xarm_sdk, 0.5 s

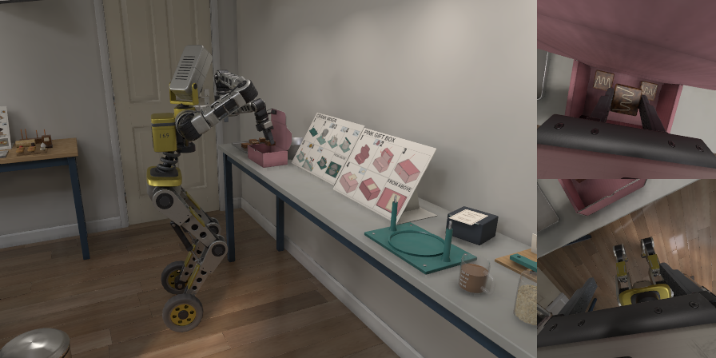R 240 37 256, 0 0 -100, 0 -100 0, 110. L 489 62 112, 32 6 -95, 17 -99 0, 44. Base. Camera -87 -2154 632, 23 92 -31, 97 -25 -1
right.set_servo_cartesian([239.8, 36.7, 255.8, -180.0, -0.1, 0.0])
right.set_gripper_position(850)
left.set_servo_cartesian([488.6, 62.0, 111.8, 180.0, -19.1, 9.9])
left.set_gripper_position(339)
base.move(0.0, 0.0, 0.0)

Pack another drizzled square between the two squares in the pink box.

left.set_servo_cartesian([502.8, 58.8, 50.0, 180.0, -19.1, 9.9])
left.set_gripper_position(301)
